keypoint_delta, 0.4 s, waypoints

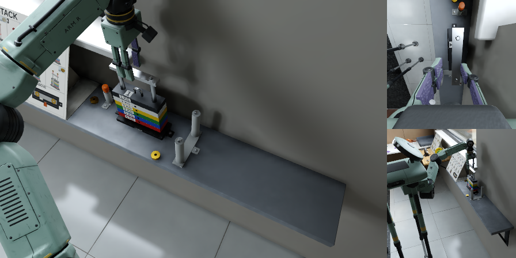R -151 530 559, 0 100 0, 44 0 90, 41. Base. Camera 806, 2 83 56, 100 -2 0

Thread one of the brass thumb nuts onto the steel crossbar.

R508539432 B500500500
